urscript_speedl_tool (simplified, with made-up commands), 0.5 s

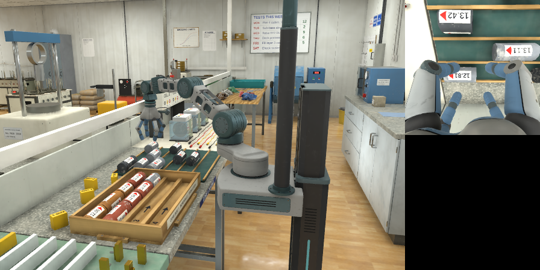R -280 430 1745, -2 100 2, -86 -1 -52, 79, tips 0 -49 158, 49 0 158, 0 49 158, -49 0 158. Base. Camera 537, 0 24 97, 100 1 0

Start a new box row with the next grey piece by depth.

speedl(in_tool([-0.057, -0.026, 0.051, -0.02, -0.03, 0.00]), a=5)
rq_move(130)
set_thumb([0.000, 0.000, 0.000])
set_index([0.000, 0.000, 0.000])
set_middle([0.000, 0.000, 0.000])
set_ring([0.000, 0.000, 0.000])
set_base([0.000, 0.000, 0.000])
